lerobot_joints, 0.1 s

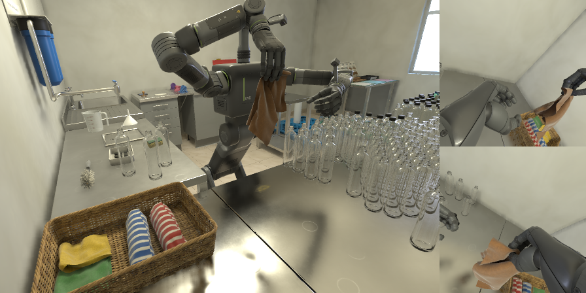R joints 131 52 -90 113 90 -100 71, 407 -229 522, 0 0 -100, 97 -24 1, 0, tips 14 49 121, 24 54 126, 3 56 126, -13 49 122, -27 51 109. L joints 86 41 -86 107 106 -14 62, 452 -64 421, -31 -92 -24, -95 32 0, 26, tips 15 -27 124, 21 -67 125, 4 -69 125, -12 -70 122, -28 -72 109. Torso joints 363. Base. Camera 944 -806 604, -77 52 -38, 57 82 -4
{"right_j1.pos": 131.4, "right_j2.pos": 52.4, "right_j3.pos": -89.7, "right_j4.pos": 112.7, "right_j5.pos": 89.9, "right_j6.pos": -99.7, "right_j7.pos": 70.9, "right_grip.pos": 0, "right_thumb_x.pos": 13.8, "right_thumb_y.pos": 49.0, "right_thumb_z.pos": 120.9, "right_index_x.pos": 24.1, "right_index_y.pos": 54.5, "right_index_z.pos": 125.6, "right_middle_x.pos": 3.4, "right_middle_y.pos": 55.6, "right_middle_z.pos": 126.2, "right_ring_x.pos": -12.9, "right_ring_y.pos": 49.1, "right_ring_z.pos": 122.1, "right_little_x.pos": -27.0, "right_little_y.pos": 51.0, "right_little_z.pos": 109.3, "left_j1.pos": 85.7, "left_j2.pos": 40.6, "left_j3.pos": -86.1, "left_j4.pos": 107.1, "left_j5.pos": 106.0, "left_j6.pos": -13.6, "left_j7.pos": 62.3, "left_grip.pos": 27, "left_thumb_x.pos": 15.4, "left_thumb_y.pos": -27.3, "left_thumb_z.pos": 123.5, "left_index_x.pos": 20.8, "left_index_y.pos": -67.4, "left_index_z.pos": 125.0, "left_middle_x.pos": 4.0, "left_middle_y.pos": -69.1, "left_middle_z.pos": 124.8, "left_ring_x.pos": -12.3, "left_ring_y.pos": -69.9, "left_ring_z.pos": 121.8, "left_little_x.pos": -28.0, "left_little_y.pos": -71.6, "left_little_z.pos": 109.0, "t1.pos": 362.6, "forward.pos": 0.0, "left.pos": 0.0, "turn_left.pos": 0.0}

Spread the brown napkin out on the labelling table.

{"right_j1.pos": 131.6, "right_j2.pos": 51.8, "right_j3.pos": -90.0, "right_j4.pos": 112.1, "right_j5.pos": 89.8, "right_j6.pos": -100.4, "right_j7.pos": 71.9, "right_grip.pos": 0, "right_thumb_x.pos": 18.6, "right_thumb_y.pos": 68.4, "right_thumb_z.pos": 110.4, "right_index_x.pos": 20.1, "right_index_y.pos": 38.2, "right_index_z.pos": 117.9, "right_middle_x.pos": 4.5, "right_middle_y.pos": 46.2, "right_middle_z.pos": 121.4, "right_ring_x.pos": -12.9, "right_ring_y.pos": 49.4, "right_ring_z.pos": 122.1, "right_little_x.pos": -27.1, "right_little_y.pos": 50.9, "right_little_z.pos": 109.3, "left_j1.pos": 87.1, "left_j2.pos": 40.6, "left_j3.pos": -87.8, "left_j4.pos": 107.2, "left_j5.pos": 106.6, "left_j6.pos": -12.6, "left_j7.pos": 62.4, "left_grip.pos": 30, "left_thumb_x.pos": 15.2, "left_thumb_y.pos": -24.5, "left_thumb_z.pos": 124.0, "left_index_x.pos": 20.8, "left_index_y.pos": -68.9, "left_index_z.pos": 125.2, "left_middle_x.pos": 3.9, "left_middle_y.pos": -68.6, "left_middle_z.pos": 124.7, "left_ring_x.pos": -12.3, "left_ring_y.pos": -70.2, "left_ring_z.pos": 121.9, "left_little_x.pos": -28.0, "left_little_y.pos": -71.3, "left_little_z.pos": 109.0, "t1.pos": 362.3, "forward.pos": 0.1, "left.pos": 0.0, "turn_left.pos": 0.0}
